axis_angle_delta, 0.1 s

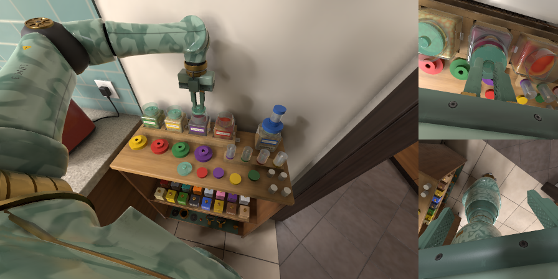R 299 -340 323, 0 -1 -100, -49 -87 1, 110. L 525 277 159, 0 0 -100, 28 -96 0, 17. Base. Head 27 48. Camera 148 36 463, 59 31 -74, 46 -89 0

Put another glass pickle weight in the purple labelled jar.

right position: 0.0 0.0 0.0
left position: 0.0 0.0 -1.1; gripper: 1.3
base: 0.0 0.0 0.0
head: -0.1 0.0
